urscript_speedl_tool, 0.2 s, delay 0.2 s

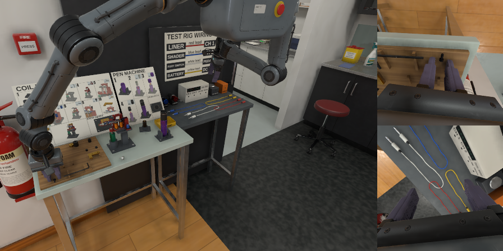R 166 425 1307, -17 98 11, -17 -14 97, 94. L -484 616 615, -9 98 18, -89 0 -45, 22. Base. Camera 1523, 2 51 86, 100 -5 0

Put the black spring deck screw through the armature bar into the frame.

speedl(in_tool([0.000, 0.000, 0.000, 0.00, 0.00, 0.00]), a=5) # right
rq_move(0) # right
speedl(in_tool([0.000, 0.000, 0.000, 0.00, 0.00, 0.00]), a=5) # left
rq_move(255) # left
set_base([0.000, 0.000, 0.00])
